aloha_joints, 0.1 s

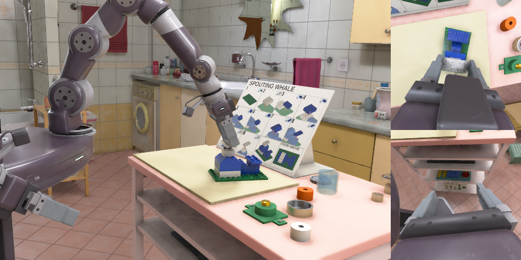R joints 56 22 16 143 66 54 -4, 274 -212 93, 42 70 -58, 87 -49 5, 94. L joints 14 20 11 108 -17 18 27, 498 322 124, 36 19 -91, 45 -89 -1, 62. Torso joints 670. Base. Camera 692 -799 391, -25 94 -21, 96 26 2
[0.251, 0.354, 0.186, 1.892, -0.298, 0.316, 0.478, 0.66, 0.980, 0.389, 0.280, 2.492, 1.147, 0.945, -0.078, 1.00, 0.670, 0.000, 0.000, 0.000]

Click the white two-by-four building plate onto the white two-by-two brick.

[0.252, 0.367, 0.192, 1.889, -0.300, 0.310, 0.474, 0.57, 0.981, 0.389, 0.280, 2.492, 1.147, 0.945, -0.078, 1.00, 0.670, 0.000, 0.000, 0.000]
